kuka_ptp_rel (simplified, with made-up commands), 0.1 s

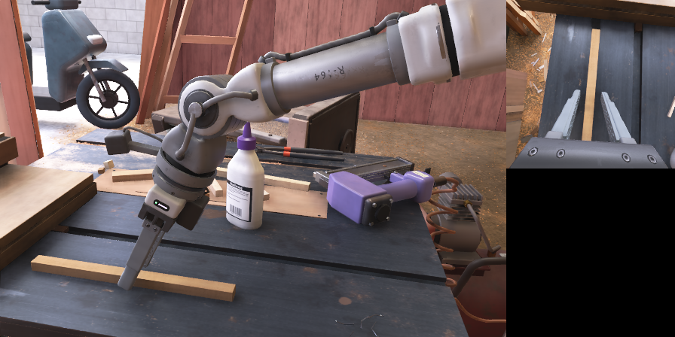R joints -57 87 -64 60 -100 -45 -14, 664 338 803, 41 8 -91, 18 -98 0, 40. Torso joints 318. Camera 366 737 1134, 32 -87 -37, -93 -36 4

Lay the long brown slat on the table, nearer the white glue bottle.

PTP_REL {A1 0.00, A2 0.00, A3 0.05, A4 0.05, A5 0.03, A6 0.05, A7 -0.07}
